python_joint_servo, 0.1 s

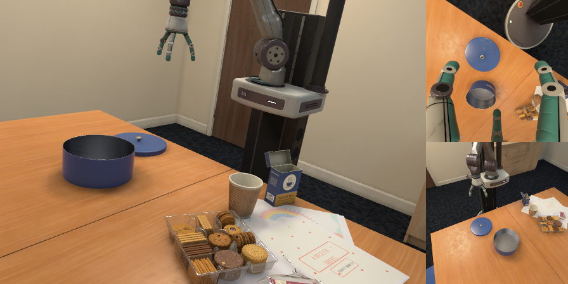R joints 40 19 102 59 -130, 316 -218 329, 0 0 -100, 0 100 0, 119, tips 0 -69 123, 59 34 123, -59 34 123. Torso joints 654. Camera 1258 684 489, -76 -56 -32, -62 77 15
arm.servo_j([0.707, 0.328, 1.786, 1.028, -2.277])
arm.gripper.move(0.119)
arm.move_thumb(0.000, -0.069, 0.123)
arm.move_index(0.059, 0.034, 0.123)
arm.move_middle(-0.059, 0.034, 0.123)
torso.move(0.654)

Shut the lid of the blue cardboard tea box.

arm.servo_j([0.706, 0.328, 1.787, 1.027, -2.276])
